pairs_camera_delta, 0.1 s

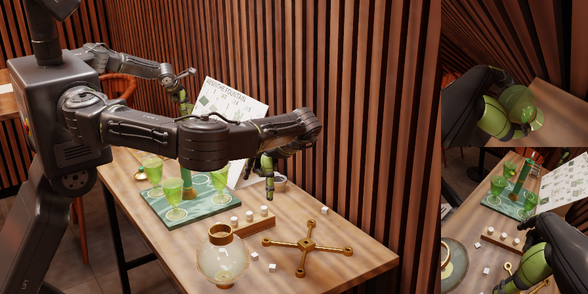R 92 96 1267, -16 93 32, -44 -36 82, 72, tips 15 -12 123, 15 106 123, 6 43 74, -10 40 66, -21 40 59. L -142 -159 2115, 27 87 40, -2 43 -90, 55, tips 15 -11 125, 24 -82 125, 6 -80 125, -10 -42 56, -22 -42 51. Base. Camera 858, -7 -90 -43

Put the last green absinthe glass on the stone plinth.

R: position x=+0 y=+0 z=+0 thumb thumb_x=+0 thumb_y=+1 thumb_z=+0 index index_x=+1 index_y=+0 index_z=+0 middle middle_x=+0 middle_y=+0 middle_z=+1 ring ring_x=+0 ring_y=+0 ring_z=+0 little little_x=+0 little_y=+0 little_z=+0 | L: position x=-1 y=-3 z=-4 grip=-14 thumb thumb_x=+0 thumb_y=-9 thumb_z=-1 index index_x=-1 index_y=+4 index_z=+0 middle middle_x=+0 middle_y=+5 middle_z=-1 ring ring_x=+0 ring_y=+0 ring_z=+0 little little_x=+1 little_y=+0 little_z=+0 | base forward=+0 left=+0 turn_left=+0.0
